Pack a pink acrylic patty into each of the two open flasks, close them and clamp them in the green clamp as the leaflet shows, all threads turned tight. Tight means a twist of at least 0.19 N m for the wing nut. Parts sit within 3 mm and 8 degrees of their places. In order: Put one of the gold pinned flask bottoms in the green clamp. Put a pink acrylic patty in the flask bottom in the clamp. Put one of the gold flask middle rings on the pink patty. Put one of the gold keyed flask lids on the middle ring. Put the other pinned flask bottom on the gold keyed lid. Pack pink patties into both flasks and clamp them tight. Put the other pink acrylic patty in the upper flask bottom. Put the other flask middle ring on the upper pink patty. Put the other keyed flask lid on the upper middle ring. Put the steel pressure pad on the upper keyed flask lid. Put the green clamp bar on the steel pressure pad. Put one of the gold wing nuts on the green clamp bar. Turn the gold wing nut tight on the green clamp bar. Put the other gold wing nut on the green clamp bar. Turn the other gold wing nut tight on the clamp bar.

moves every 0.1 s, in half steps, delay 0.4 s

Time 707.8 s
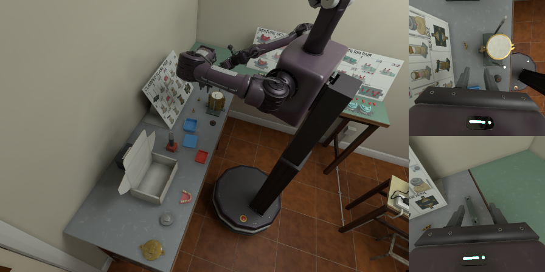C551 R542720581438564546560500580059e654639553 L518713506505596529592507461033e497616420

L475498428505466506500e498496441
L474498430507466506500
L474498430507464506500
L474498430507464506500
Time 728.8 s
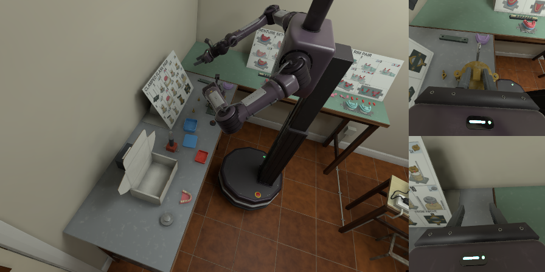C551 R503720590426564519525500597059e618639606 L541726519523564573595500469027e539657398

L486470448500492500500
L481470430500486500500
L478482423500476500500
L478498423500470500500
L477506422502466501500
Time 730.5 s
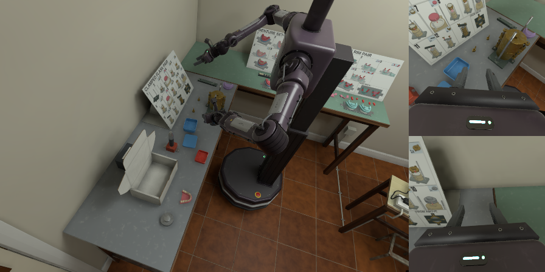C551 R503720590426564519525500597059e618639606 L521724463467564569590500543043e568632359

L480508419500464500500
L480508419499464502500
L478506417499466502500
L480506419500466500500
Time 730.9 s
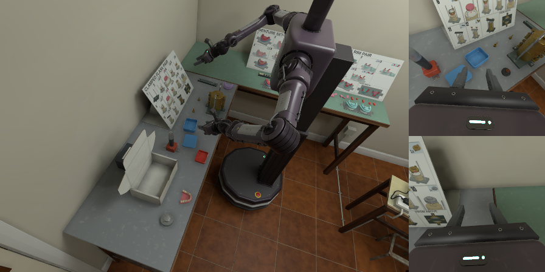C551 R503720589426564519525500597059e618639606 L516726446449564557575500566043e573626356

L480506417500464500500
L482508418500464500500
L480508417499464502500
L480506417499464502500
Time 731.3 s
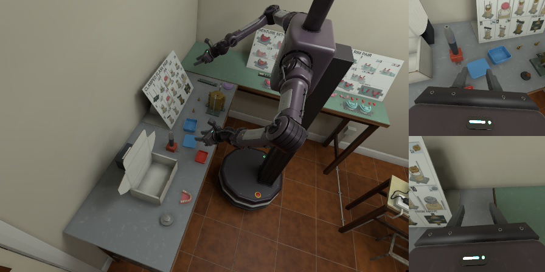C551 R503720589426564519525500597059e618639606 L510728427436564542554500584043e575623356

L482506418500464500500
L482506418500464500500
L482506418500464500500
L484506418498464499500
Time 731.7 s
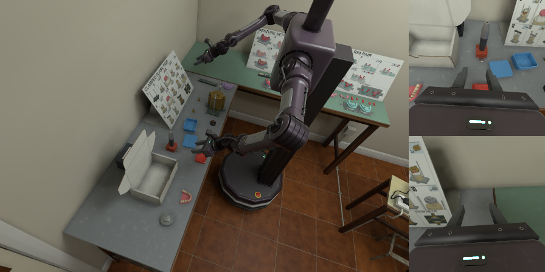C551 R503720589426564519525500597059e618639606 L505730409427564523529500596043e575622355

L484506416498464499500
L484506416500464500500
L484508418500466500500
L486508419500466500500
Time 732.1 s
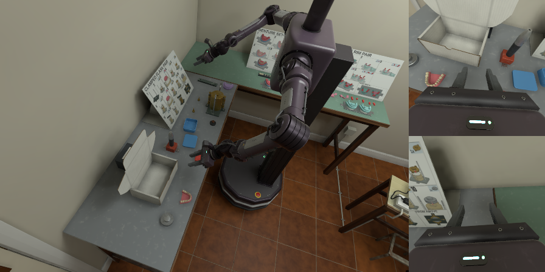C551 R503720589426564519525500597059e618639606 L500731390423564502502500600043e575621355

L486506419500464500500
L486504417498464499500
L488504418498464499500
L488506419500464500500
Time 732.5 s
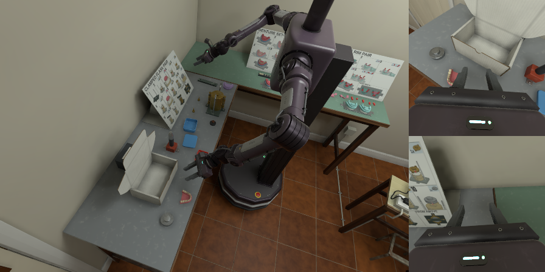C551 R503720589426564519525500597059e618639606 L496733374425564484478500598043e575621355

L487510423500466500500
L485518429500470500500
L484528441500478500500
L486526463498488499500
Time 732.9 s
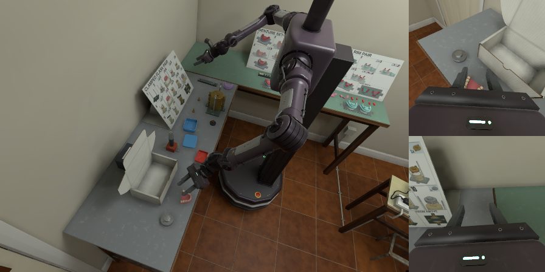C551 R503720589426564519525500597059e618639606 L492735356432564464453500588043e574623356

L491522481e480524511
L496512493500498500500
hold
hold
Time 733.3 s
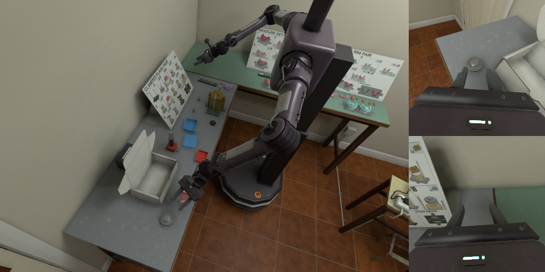C551 R503720589426564519525500597059e618639606 L488739340442564450434500575043e571629357

hold
hold
hold
L503496503
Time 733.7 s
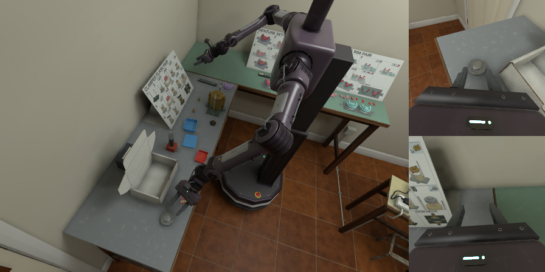C551 R503720589426564519525500597059e618639606 L486743337444564448433500574043e569632359

L503496505
hold
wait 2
L491510493
L482522482
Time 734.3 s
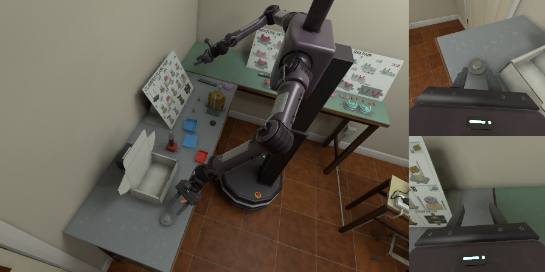C551 R503720589426564519525500597059e618639606 L487742338444564448433500574043e569632359

L474530474
L470532473
L476528476
L484518483
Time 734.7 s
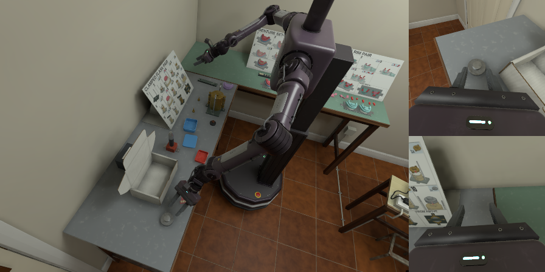C551 R503720589426564519525500597059e618639606 L485744337443564448433500574043e568633359

L494506492
hold
hold
L504498501500500500460
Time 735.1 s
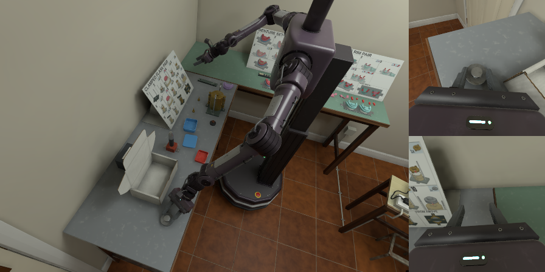C551 R503720589426564519525500597059e618639606 L478752331444564448433500574043e563643364

L502498501500500500460
L501498502500500500460
hold
L504498501500500500466
hold
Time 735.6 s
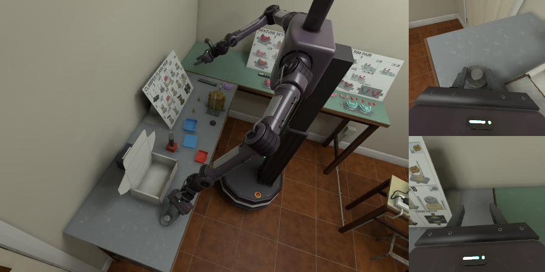C551 R503720589426564519525500597059e618639606 L478752330444564448433500574043e563643365

hold
hold
hold
hold
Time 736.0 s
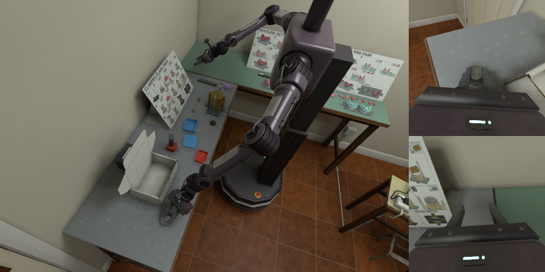C551 R503720589426564519525500597059e618639606 L478752330444564448433500574027e563643365

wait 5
L502480501
L499458502499502502500
L486428504499510502500
L476410512499518502500
L465400515499522502500
L457400521500528500500
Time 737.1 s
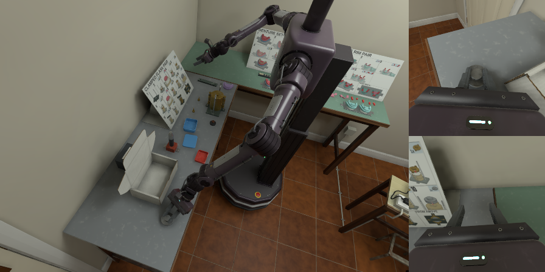C551 R503720589426564519525500597059e618639606 L478750330444565449433500574027e563642364

L461406533500532500500
L469412549499534502500
L485432573499534502500
L503454590500534500500
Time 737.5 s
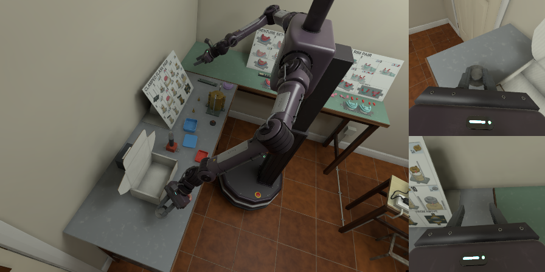C551 R503719589426564519525500597059e618639606 L472731333437564457444500583027e568631359

L518474603499534502500
L528488606499532502500
L532498607500530500500
L532498607502528501500
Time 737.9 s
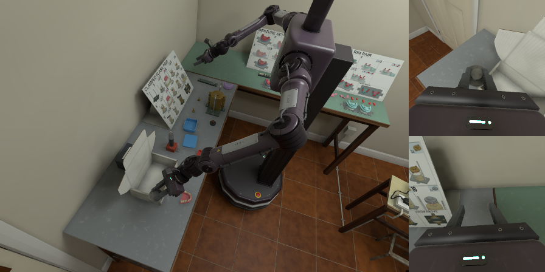C551 R503720589426564519525500597059e618639606 L467714349427565477470500595027e576619355

L531498609502528501500
L534498607500528500500
L534496607499530502500
L534496607499530502500
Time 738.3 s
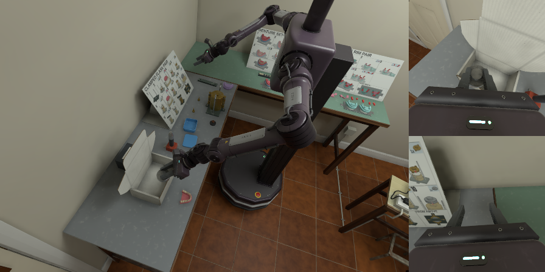C551 R503720589426564519525500597059e618639606 L473713372424564495493500600027e579615354

L534498607500528500500
L534496607500528500500
L534496607500530500500
L534496607500530500500
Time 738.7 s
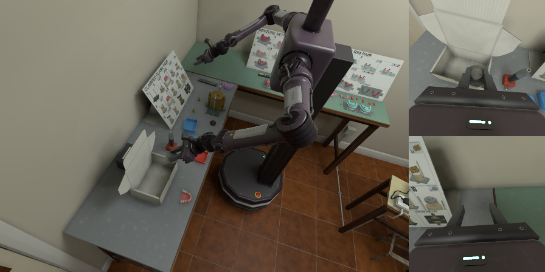C551 R503720589426564519525500597059e618639606 L481713396424564512516501599027e579615355

L536498606500528500500
L536498606502528501500
L534496606502530501500
L536496606500530500500
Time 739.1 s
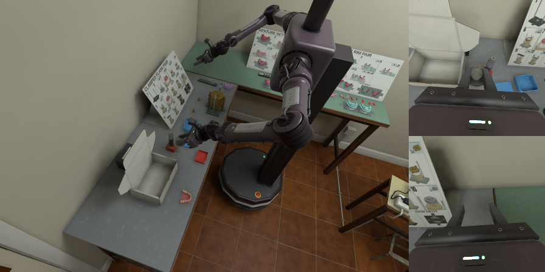C551 R503720589426564519525500597059e618639606 L487713416428564526535501594027e577617355

L536496606500528500500
L536496606502530501500e463540521
L537496604500530500500
L537496604499528502500
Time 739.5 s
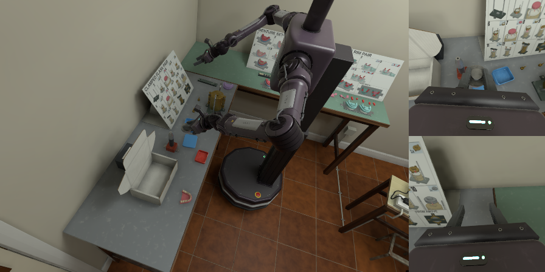C551 R503720589426564519525500597059e618639606 L495713440436564541554500584027e573623356

L539500603500528500500
L539498603502530501500
L537496604502530501500
L537496602500528500500
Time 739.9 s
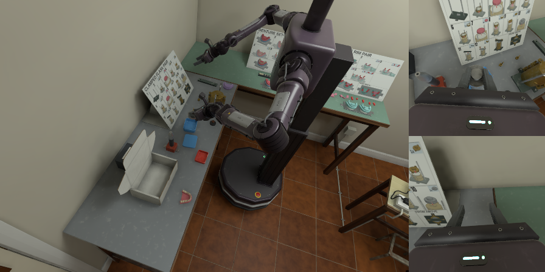C551 R503720590426564519525500597059e618639606 L504713466448564556574501568027e564634362

L537496602500528500500
L538496600500528500500
L538496600500528500500e449532571
L538496598500528500500
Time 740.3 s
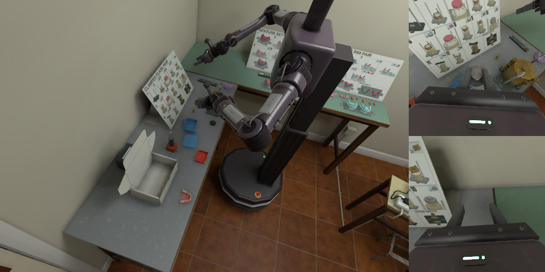C551 R503720590426564519525500597059e618639606 L511713487460564565586500552027e557642368

L542498585500528500500
L548496566502526501500
L559496534502524501500
L572498504500524500500
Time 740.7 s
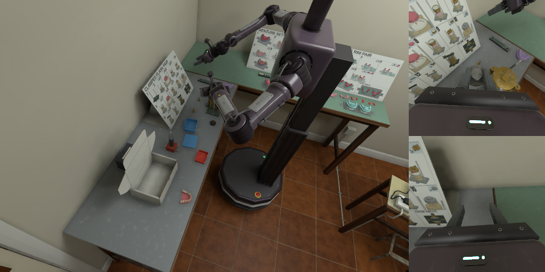C551 R503720590426564519525500597059e618639606 L520713509475565572595501532027e546651382

L568508488500520500500
L550518485500514500500
L528526489
L510526495502502501500
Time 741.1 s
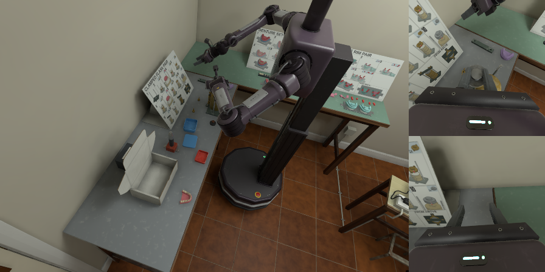C551 R503720590426564519525500597059e618639606 L533713521492565576599501510027e541655393

L502516499
hold
hold
hold
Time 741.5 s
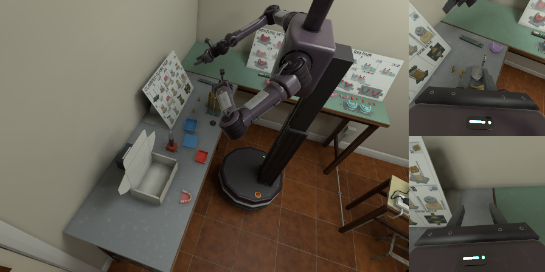C551 R503720590426564519525500597059e618639606 L540718519496565576600501504027e543657392

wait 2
L499498496
hold
L499496496
L501496496
hold
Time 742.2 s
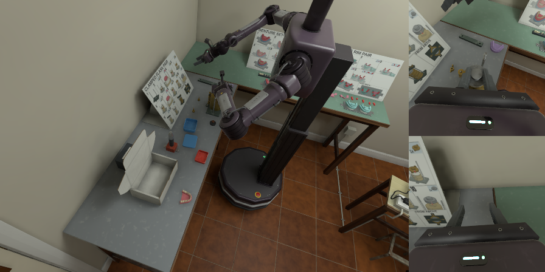C551 R503720590426564519525500597059e618639606 L540719520497564576600501504027e543658392

hold
L502502499
L502506499
L503506497
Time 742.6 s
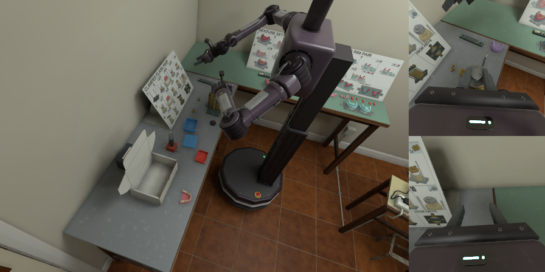C551 R503720590426564519525500597059e618639606 L540719519497564576600501504027e543657391

L501506496
L501506496
L502506499
L502504499500500500500
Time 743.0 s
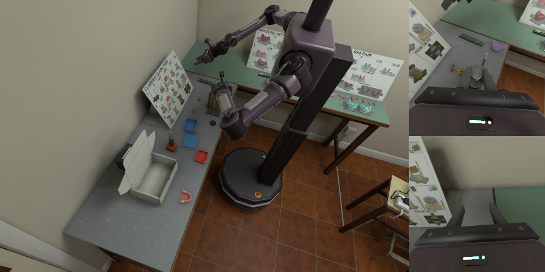C551 R503720590426564519525500597059e618639606 L540721519497564576600501504027e543658392

L503504497
L501504496
hold
hold
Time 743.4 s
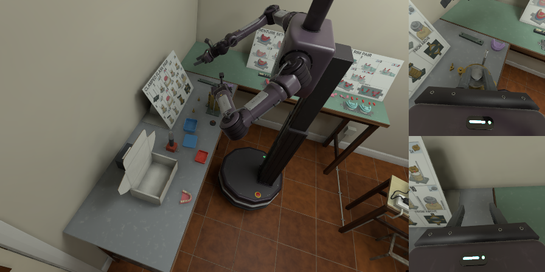C551 R503720590426564519525500597059e618639606 L540722519497564577600501504027e544659392

L501498498500500500500
hold
hold
hold
L502498499500500500510
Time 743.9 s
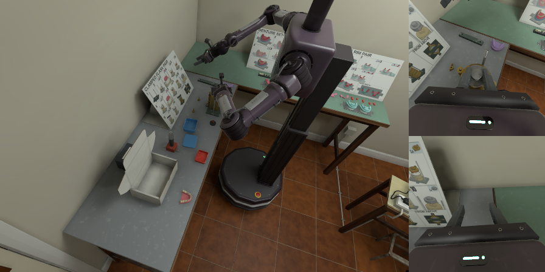C551 R503720590426564519525500597059e618639606 L540722519497564577600500504027e544659392

hold
hold
hold
hold
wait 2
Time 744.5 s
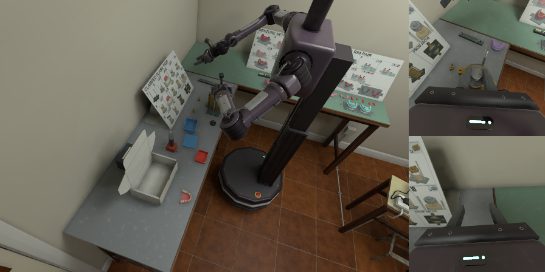C551 R503720590426564519525500597059e618639606 L540722519497564577600500504035e544659392

hold
R516506494500502500484 L503490482
R535514487501504498500 L504478466
R557524481499504496500 L501462446500498500500
R574532475499506496500 L498454433500494500500
R585540472499508496500 L487464436500484500500
R590542470497508495500 L474480447500476500500
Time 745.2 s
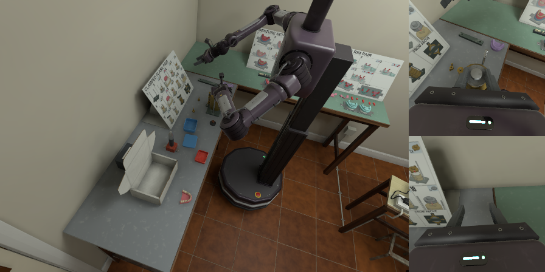C551 R504720589426564519526500597059e619639606 L540722518497564577600500504037e544658391

R585542472497508495500 L463494456500468500500
R578542477500508494500 L457504461500464500500
R557546483 L454510464500464500500
R532546490499504498500 L456510464500464500500
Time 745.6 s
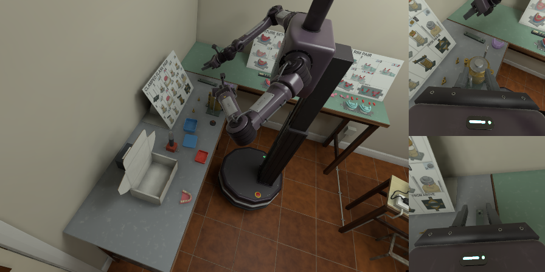C551 R520728584429567522530500595043e625640607 L539713505492564576599500510037e549650378

R511540497 L456512464500464500500
R498528501 L456510464500462500500
R496514499 L457510463500462500500
L457510463501464502500
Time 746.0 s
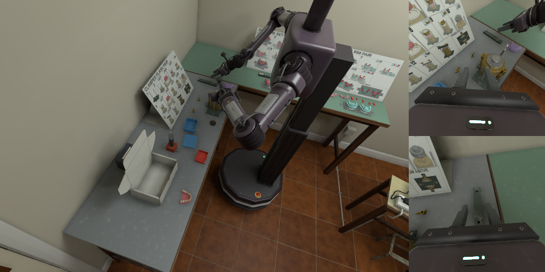C551 R536739579433570525535500594043e629643606 L528714496471565571592500538037e554648372

R502498499 L459510461501464502500
L461510462500464500500
L464508467500466500500
L469508470500470500500
